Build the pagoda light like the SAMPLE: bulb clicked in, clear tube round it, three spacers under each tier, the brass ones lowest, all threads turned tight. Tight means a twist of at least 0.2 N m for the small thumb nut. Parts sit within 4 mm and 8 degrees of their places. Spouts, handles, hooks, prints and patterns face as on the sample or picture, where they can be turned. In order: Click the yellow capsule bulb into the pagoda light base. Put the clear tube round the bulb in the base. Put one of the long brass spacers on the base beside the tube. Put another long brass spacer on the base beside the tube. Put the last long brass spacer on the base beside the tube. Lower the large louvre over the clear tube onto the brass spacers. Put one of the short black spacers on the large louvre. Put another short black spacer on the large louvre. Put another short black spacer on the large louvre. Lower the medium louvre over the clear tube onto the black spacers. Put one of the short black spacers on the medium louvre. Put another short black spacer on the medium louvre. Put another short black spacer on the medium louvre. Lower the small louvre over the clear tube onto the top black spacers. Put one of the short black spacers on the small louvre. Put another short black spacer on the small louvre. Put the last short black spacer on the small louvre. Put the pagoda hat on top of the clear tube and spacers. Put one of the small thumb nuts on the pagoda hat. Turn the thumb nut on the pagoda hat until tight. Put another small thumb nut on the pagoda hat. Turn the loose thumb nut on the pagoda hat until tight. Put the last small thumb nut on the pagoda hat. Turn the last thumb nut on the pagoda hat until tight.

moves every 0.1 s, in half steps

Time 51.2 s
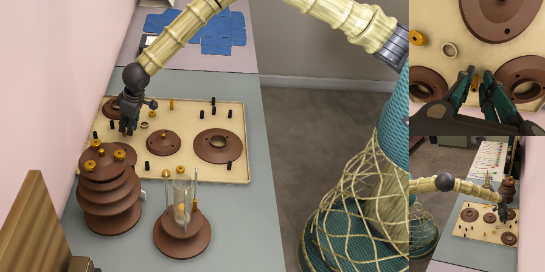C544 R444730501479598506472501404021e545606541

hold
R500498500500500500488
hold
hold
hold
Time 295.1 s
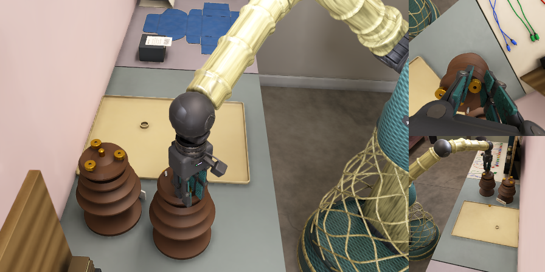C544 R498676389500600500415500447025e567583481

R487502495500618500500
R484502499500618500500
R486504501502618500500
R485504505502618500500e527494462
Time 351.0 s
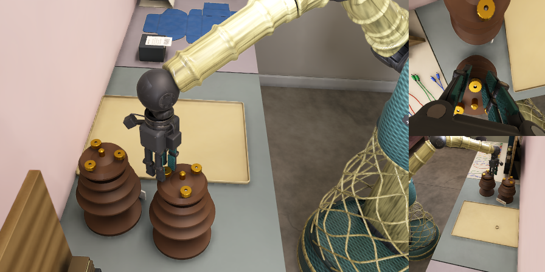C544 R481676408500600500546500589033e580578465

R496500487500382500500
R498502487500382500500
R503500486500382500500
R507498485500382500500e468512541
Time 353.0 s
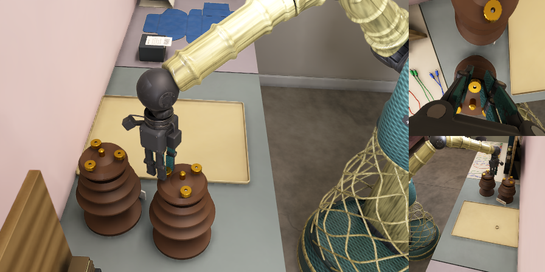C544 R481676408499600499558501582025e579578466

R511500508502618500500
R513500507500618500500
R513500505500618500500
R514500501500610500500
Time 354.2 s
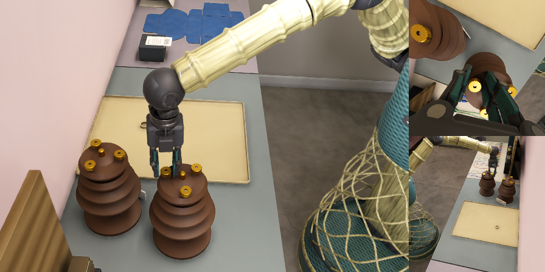C544 R484676409499600500598501520033e588578455

R486498497500386498500
R489500494500382498500
R490500488500382500500
R494498487500382500500e461506548
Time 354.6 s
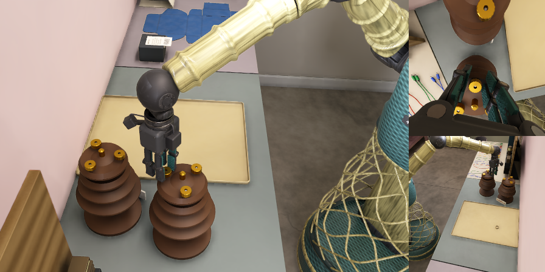C544 R481676408499600500546500589033e580579464

R496498487500382500500
R498500487500382500500
R503500486500382500500
R507498485500382500500
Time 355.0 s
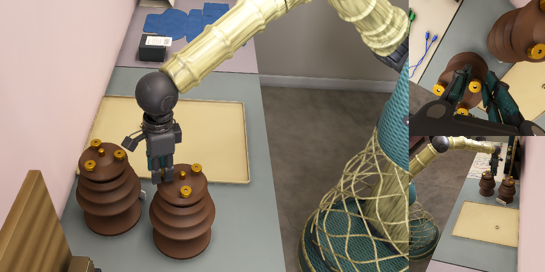C544 R481676405499600501459499591033e572580473

R508498487500382500500
R510500490500382500500
R514500492500382498500
R513500496500392498488
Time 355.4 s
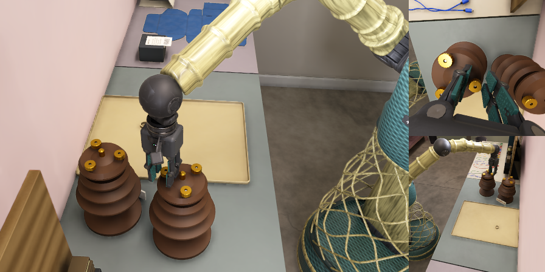C544 R483676403500600501404500527033e567582481

R509500498500440500500
R502500498500498500500
R496500501500558500500
R491500502500600500500e517494475
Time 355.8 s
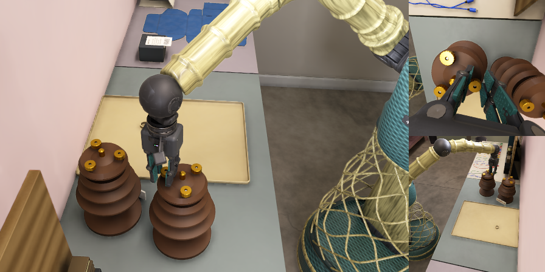C544 R483676403500600500408499538025e567582481

R489500506500616500495
R490500508500620500500
R494500511500620502500
R495500513500618502500
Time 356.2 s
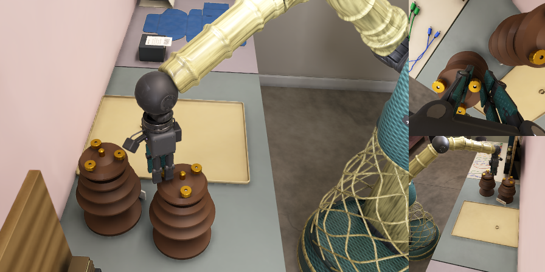C544 R481676405500600499472500596025e572581475

R499500514502618500500
R501500514502620500500
R506500513502618500500
R508500512502618500500
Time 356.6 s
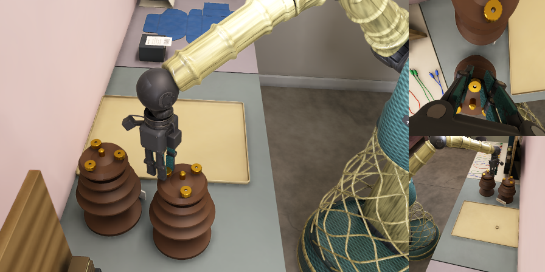C544 R481676408500600499558501582025e579578466

R510500510502618500500
R513500507502618500500
R513500505500618500500
R514500501500608500510
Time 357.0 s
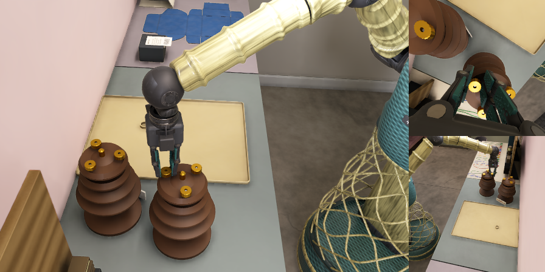C544 R484676410499600499600501507025e588578456

R508500500502560500508
R500500500502500500500
R492500500500442498500
R488500500500402498500
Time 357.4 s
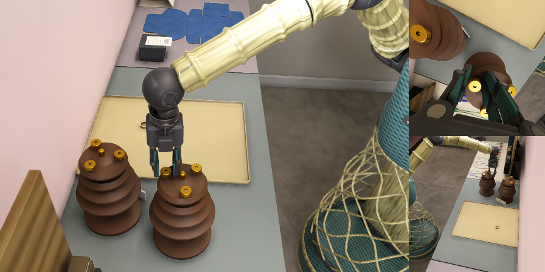C544 R484676409500600500598500520033e588578455

R486500497500384500500e457496553
R489498492500382500500e459500553
R492496488500382500500e462504548
R494500489500382500500
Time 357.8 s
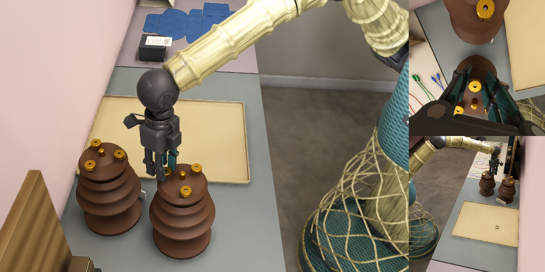C544 R481676408500600500546500589033e579578465

R494500487500382500500
R499500486500382500500
R503500484500382500500
R507498485500382500500
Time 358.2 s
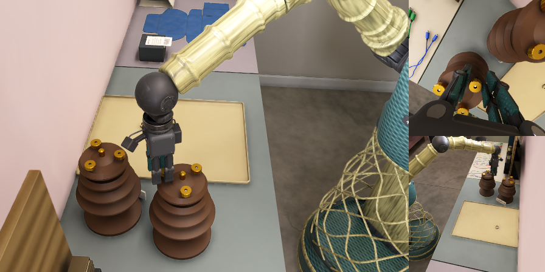C544 R481676405500600500459499591033e572581473

R508498489500382500500
R512500492500382500500
R514500492500382500500
R513500494500392500488
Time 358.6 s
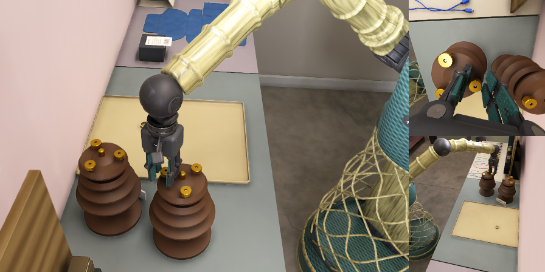C544 R483676403499600500403499526033e567582481

R509500498500442500500
R502500500500500500500e495504505
R494500501500558498500
R491500504498600500500
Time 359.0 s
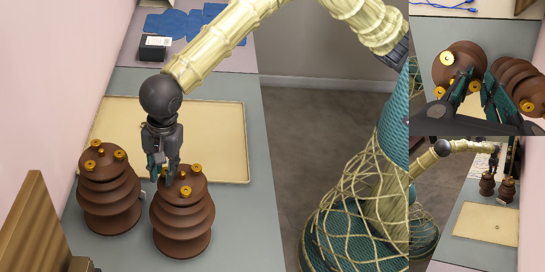C544 R483676403500600500408500539026e566583482

R489500506500616500494
R490500508500618500500
R494500511500620500500
R495500513502618502500
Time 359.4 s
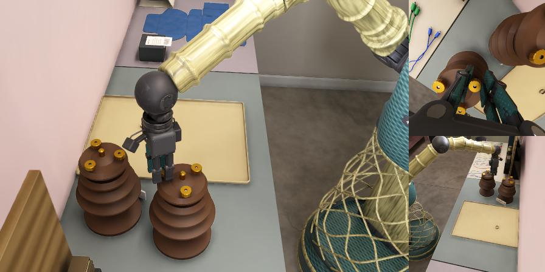C544 R481676405500600499473501596026e572581475

R499500514502618500500
R502500513502618500500
R506500513502618500500
R508500512502618500500e534492462
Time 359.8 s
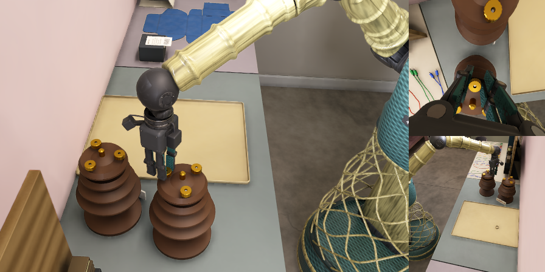C544 R481676408500600499558501582026e579578466

R510500510502618500500
R513500508500618500500
R513500505500618500500
R514500501502610500500
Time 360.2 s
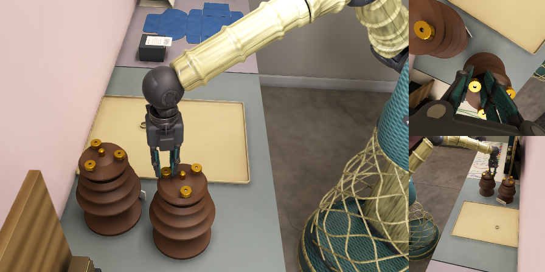C544 R484676410499600499600501507026e587577457

R508500500502568500500
R504500499500524500500
hold
R500500500500500500500
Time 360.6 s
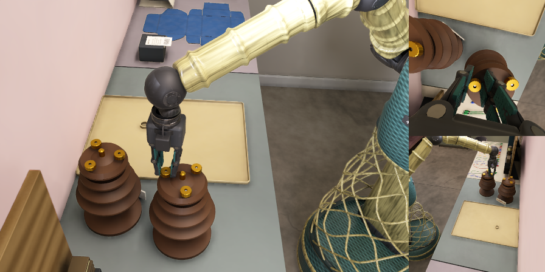C544 R485676410499600500599501487026e590578453

hold
R500500500500498500510
R500500500500490500508
R498500502500476500500
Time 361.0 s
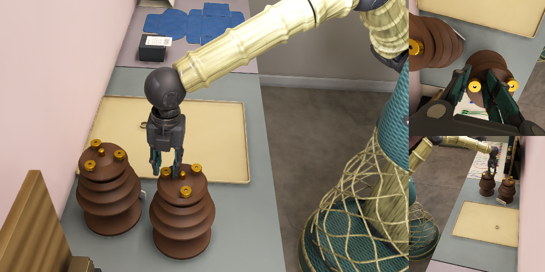C544 R485676410499600500600501492034e590578453

R492498500500440500500
R488498498500402500500
R487500495500384500500
R489500492502382500500
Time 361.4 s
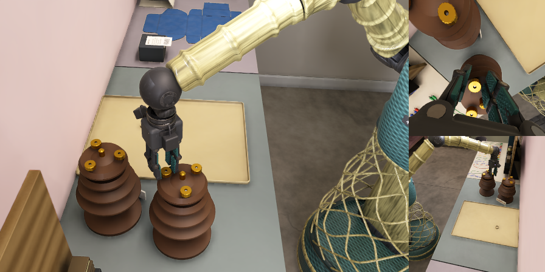C544 R482676409499600500579501561034e584578461

R492498488502382500500
R494498487500382500500
R494500487500382498500
R498500487500384498500
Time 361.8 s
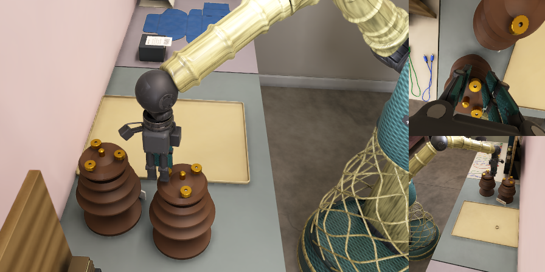C544 R481676406500600501503499600034e576579469

R503502486500384500500
R507498485500382500500
R510498488500380500500
R510500490500382500500e469510543
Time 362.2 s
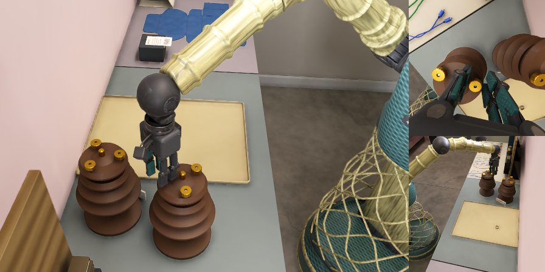C544 R482676403499600501424499565034e570581477

R514500492500382500500
R513500496500392498486
R509498498500440500500
R500500498498500500500
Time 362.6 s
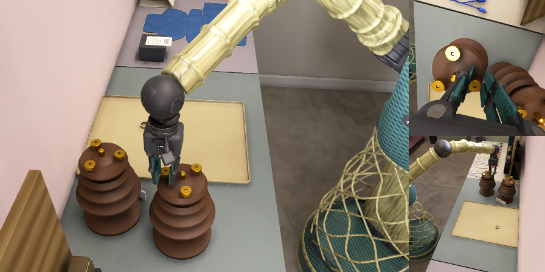C544 R484676403499600500401499511026e565583484

R496498501498558500500
R491500504500600500500
R491500506500616500492
R492500509500618500500
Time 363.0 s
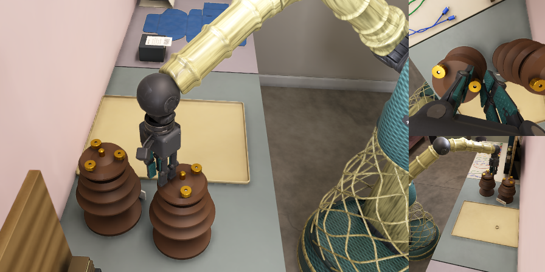C544 R482676404499600500433500574025e569582478

R494500511500620500500
R495500513500620500500
R499500514502618500500
R502500513502618500500e531490465
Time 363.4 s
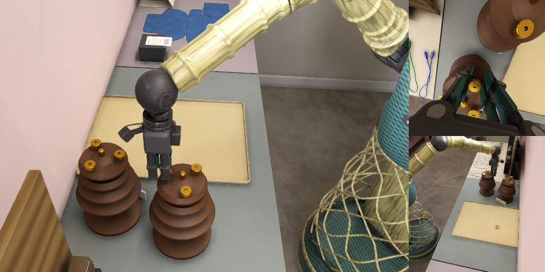C544 R481676407499600500517501599025e575579470

R506500513502618500500e531492463
R508500512500618500500
R510500510500618500500
R513500507502618500500
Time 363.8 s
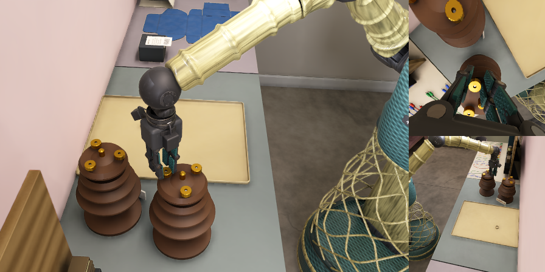C544 R483676409499600499587501549025e583577462

R513500505502618500500
R514500501500608500510
R508500500500560500508
R500498500502502498500
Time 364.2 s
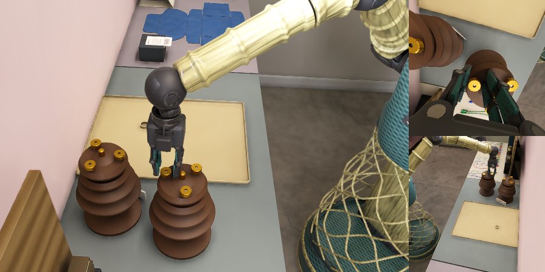C544 R485676409499600500600501492033e590578453

R491500502502444498500
R488500500500402500500
R489500496500384500500
R489498492500380500500
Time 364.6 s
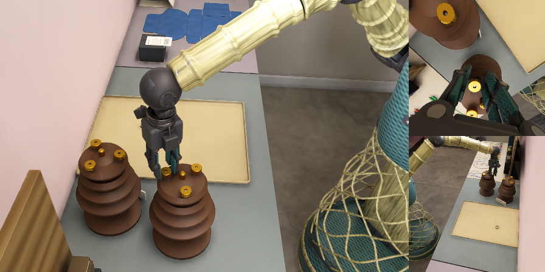C544 R482676409500600500580500560033e584578460

R490498488500380500500
R492500488500382500500
R496500487500382500500
R501498486500382500500
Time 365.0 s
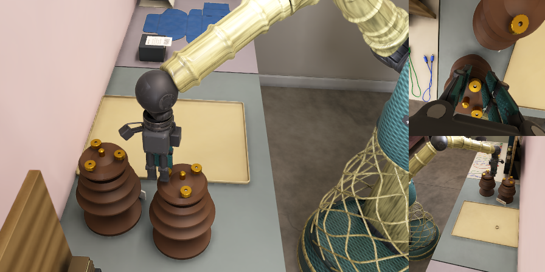C544 R481676406499600500503500600033e576579469

R503500486500382500500
R505500487500382500500
R508498487500382500500e470510541
R512498490500382500500
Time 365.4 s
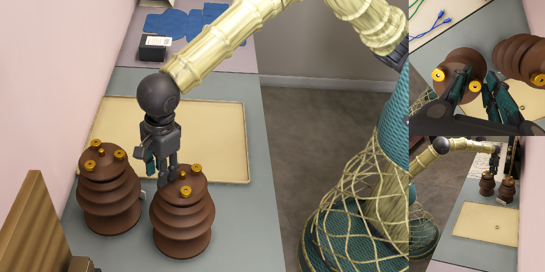C544 R482676404499600500432499573033e569581477

R514500492500382500500
R513500494500392500486
R507500497500442500500
R500500500500500500500
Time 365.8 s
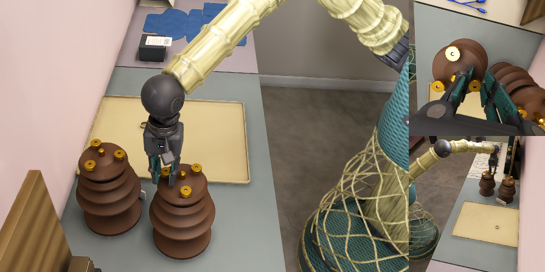C544 R484676403499600500401499512026e565583484

R496500501500558498500
R491500504500598500500
R491500506500616500500
R492500511500620500490e522492468
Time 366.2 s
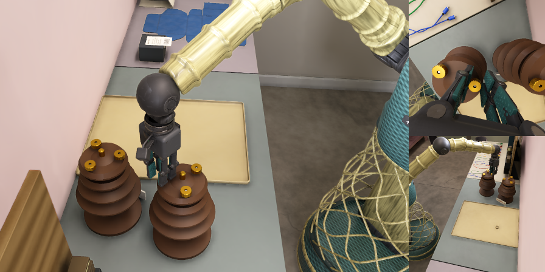C544 R482676404500600500433500574026e569582478

R494500511500620500500
R495500513500618500500
R499500514500618500500
R504500513502618500500
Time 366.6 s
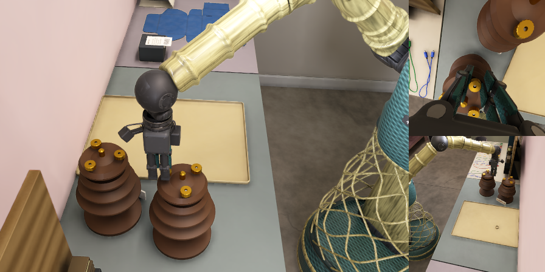C544 R481676407500600499516501599026e575579471

R506500513502618500500
R508500512502618500500
R510500510502618500500
R513500507502620500500
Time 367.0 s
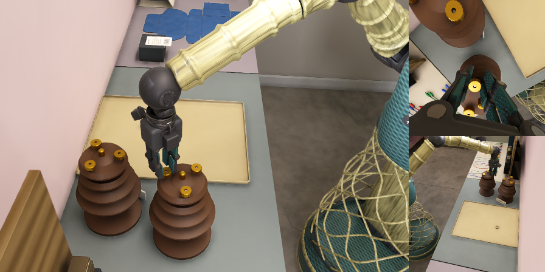C544 R483676409499600500587501549026e583578462

R515500505500620500500
R514500501500610500500
R508500500502568500500
hold
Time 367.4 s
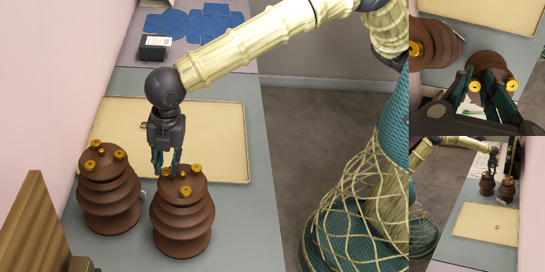C544 R485676410499600500599501487026e590578452

R500500500500502500500
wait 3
R500500500500500500500
hold
hold
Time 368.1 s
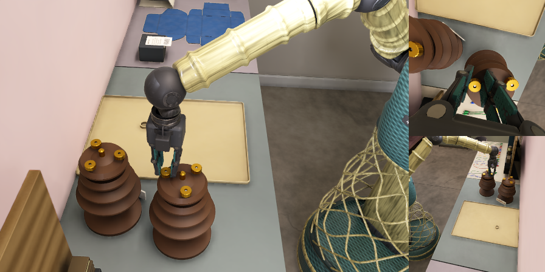C544 R485676410499600500599501487026e590578452

R498500500500492500510
R496500499500476500507
R492500499500438500500
R488500498500402500500
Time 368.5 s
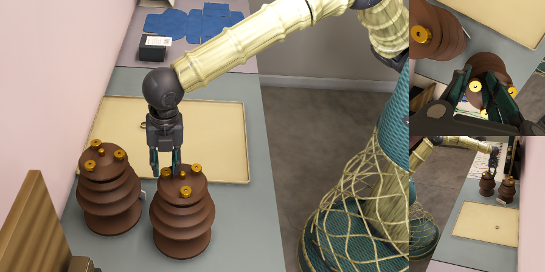C544 R483676409499600500598501520033e588578455

R487500495500384500500e457498553
R489500494500382500500e455502553
R492498490500382500500e461504546
R494498487502382500500e464508542
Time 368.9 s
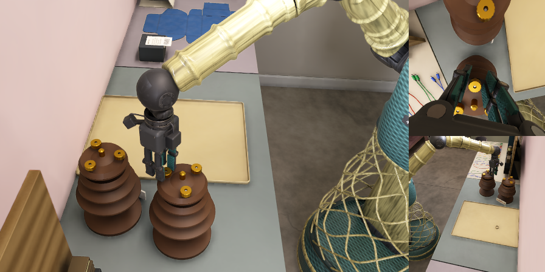C544 R481676408499600500546500589033e579578466

R497498485500382500500e464510538
R499500486500382500500e467512536
R503500486500382500500
R507500487500382500500
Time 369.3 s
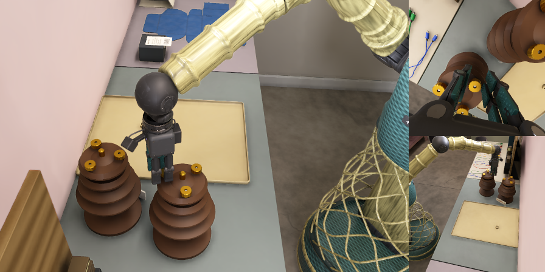C544 R481676405499600500459499591033e572581474

R508498487500382500500
R510500490500382500500
R514500492500382500500
R513500496500392498486
